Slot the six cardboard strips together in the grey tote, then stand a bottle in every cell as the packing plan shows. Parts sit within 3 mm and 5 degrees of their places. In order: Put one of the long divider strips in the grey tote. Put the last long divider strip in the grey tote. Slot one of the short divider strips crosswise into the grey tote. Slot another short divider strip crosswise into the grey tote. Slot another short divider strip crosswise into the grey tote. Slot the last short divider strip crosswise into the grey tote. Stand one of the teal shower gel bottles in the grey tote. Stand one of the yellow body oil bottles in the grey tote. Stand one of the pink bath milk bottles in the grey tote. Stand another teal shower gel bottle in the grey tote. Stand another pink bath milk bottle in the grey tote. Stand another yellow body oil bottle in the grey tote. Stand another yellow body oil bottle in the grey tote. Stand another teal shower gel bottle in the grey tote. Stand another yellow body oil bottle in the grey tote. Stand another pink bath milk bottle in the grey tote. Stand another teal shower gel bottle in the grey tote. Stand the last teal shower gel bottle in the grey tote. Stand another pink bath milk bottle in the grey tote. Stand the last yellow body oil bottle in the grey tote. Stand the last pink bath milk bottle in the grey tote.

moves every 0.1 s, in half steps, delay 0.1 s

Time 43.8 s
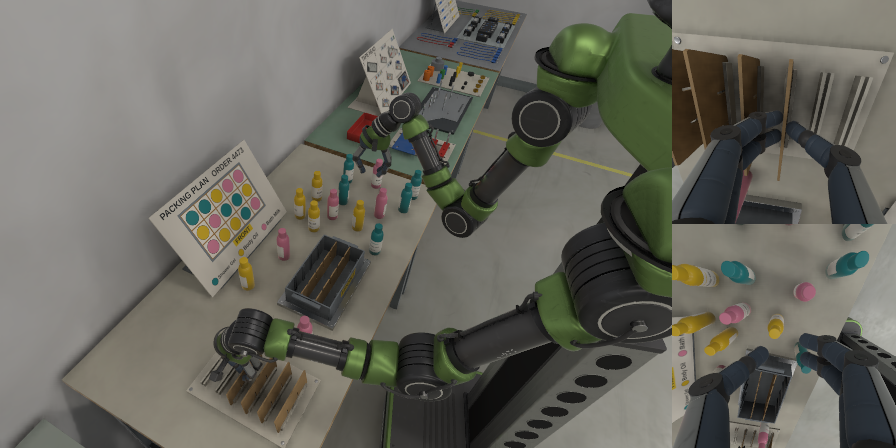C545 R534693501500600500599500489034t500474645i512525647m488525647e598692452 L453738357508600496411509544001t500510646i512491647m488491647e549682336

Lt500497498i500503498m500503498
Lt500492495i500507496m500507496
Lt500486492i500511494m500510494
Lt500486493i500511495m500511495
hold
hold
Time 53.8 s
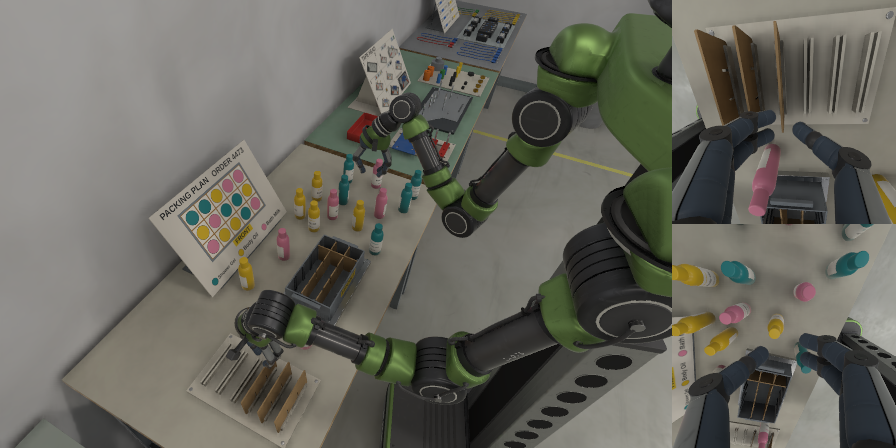C545 R534693501500600500599500489034t500474645i512525647m488525647e598692452 L464726359508600495417509555018t500518645i512483647m488483646e557686335

L495502465
hold
hold
hold
hold
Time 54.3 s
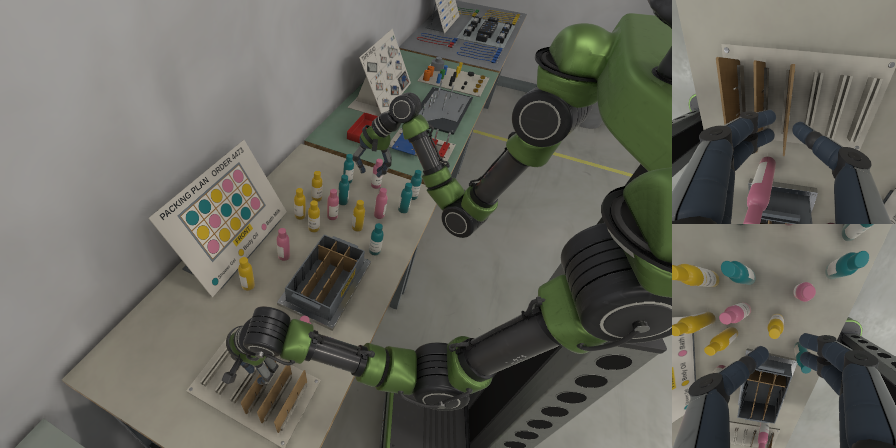C545 R534693501500600500599500489034t500474645i512525647m488525647e598692452 L462727351508600496411509545018t500518645i512483647m488483646e557687333

hold
L502520500500498500500
L502542502
L504558503
L502556500t500498501i500503500m500503500
L504538499t500498499i500503499m500502499
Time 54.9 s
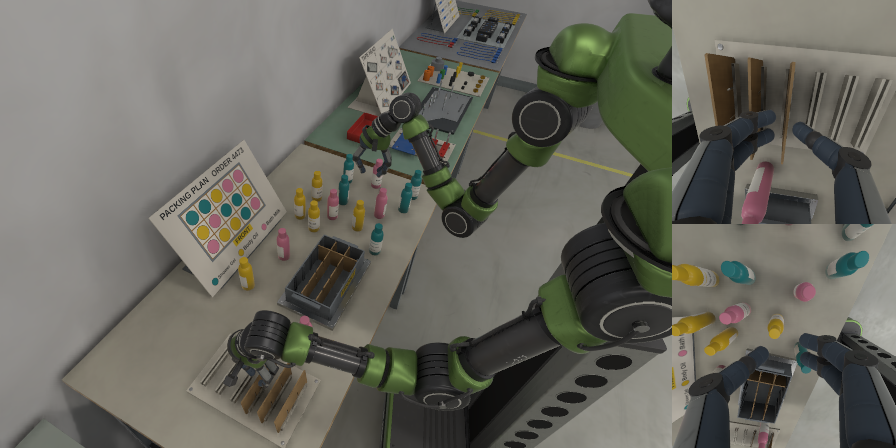C545 R534693501500600500599500489034t500474645i512525647m488525647e598692452 L462733352508600496411509544018t500518645i512483647m488483646e558687333

L504518499t500498500i500502500m500502500
Lt500496499i500504499m500503499
Lt500500501i500500501m500501501
L502498498t500497499i500504499m500503499
Lt500499501i500503501m500502501
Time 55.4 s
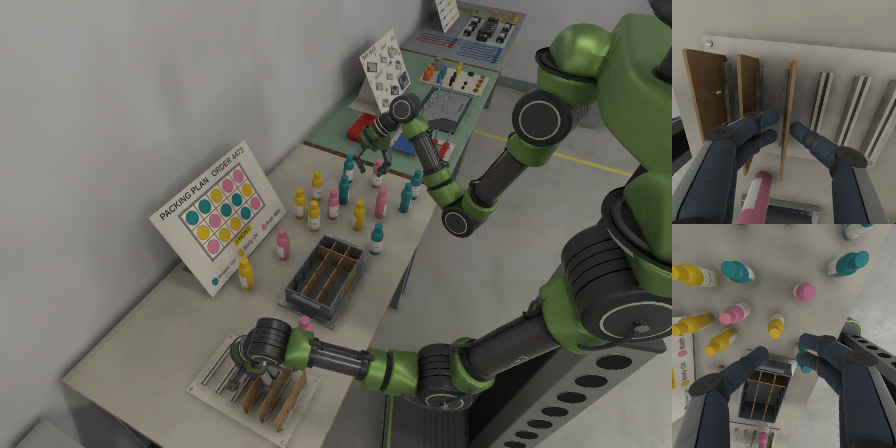C545 R534693501500600500599500489034t500474645i512525647m488525647e598692452 L463738352508600496411509544012t500515645i512486647m488486646e559687333

Lt500496500i500505500m500504500
Lt500497501i500504500m500504501
Lt500496500i500506500m500505500
Lt500496500i500505500m500505500
Lt500495500m500505500
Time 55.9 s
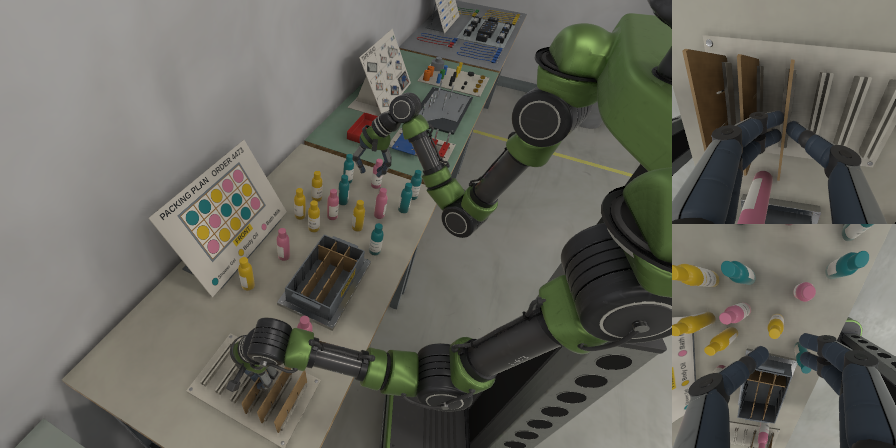C545 R534693501500600500599500489034t500474645i512525647m488525647e598692452 L463738352508600496411509544001t500510646i512492647m488491647e559688333

Lt500496498i500503498m500503499
Lt500491495i500508496m500506496
Lt500486492i500512494m500510494
Lm500510495
hold
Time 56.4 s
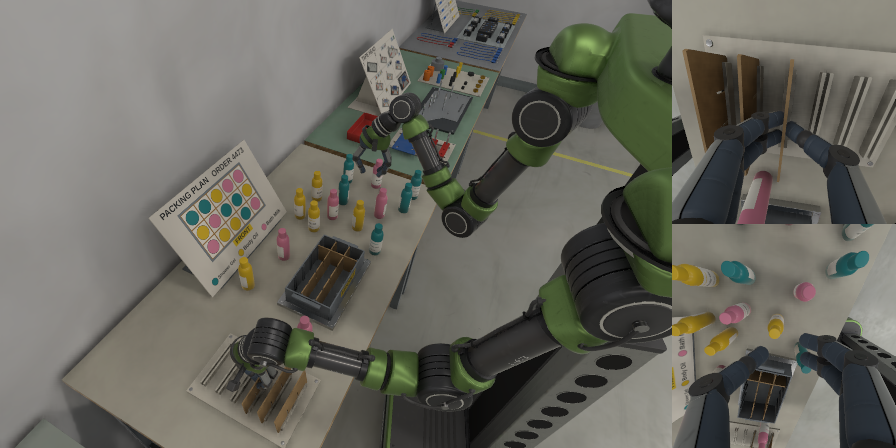C545 R534693501500600500599500489034t500474645i512525647m488525647e598692452 L463738352508600496411509544000t500508644i512493647m488493646e559688333

hold
L502470498i500512494
L502440500
L501404504500502500500
L502390514500506500500
L502400541500518500500
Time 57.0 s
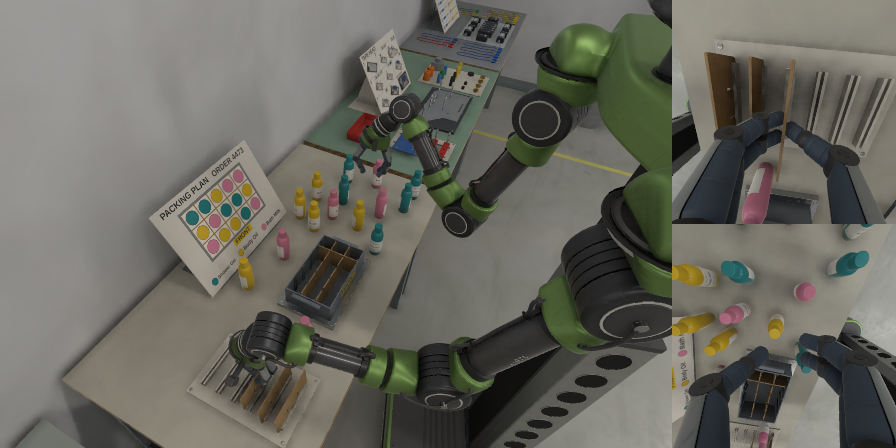C545 R534693501500600500599500489034t500474645i512525647m488525647e598692452 L463730352508600496411509544000t500508644i512494646m488493646e558687333

L504426569500530498500
L507458592498540498500
L508480600498542498500
L508494604500544500500
L508498604502544500500
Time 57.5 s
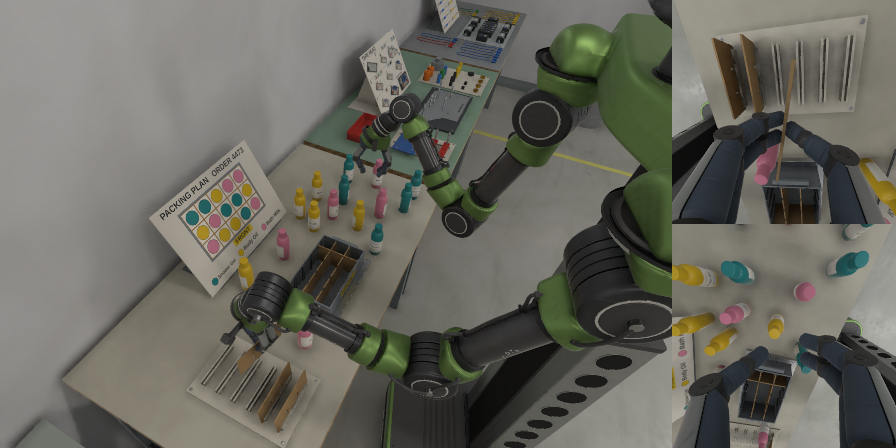C545 R534693501500600500599500489034t500474645i512525647m488525647e598692452 L463715366507600494422510562000t500508644i512494646m488493646e553684338

L506498604502546500500
L508498604500546500500
L512498603500546500500
L518500602500544500500
L525498596502544500500
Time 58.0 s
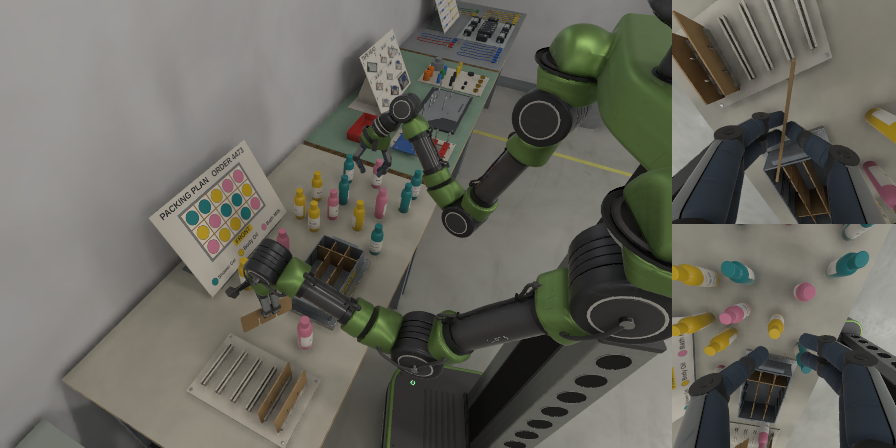C545 R534693501500600500599500489034t500474645i512525647m488525647e598692452 L464715389505599491447510584000t500508644i512494646m488493646e548680347

L534498592502544500500
L545498585502546500500
L553498582500546498500
L562498577500544498500
L568498576500544500500
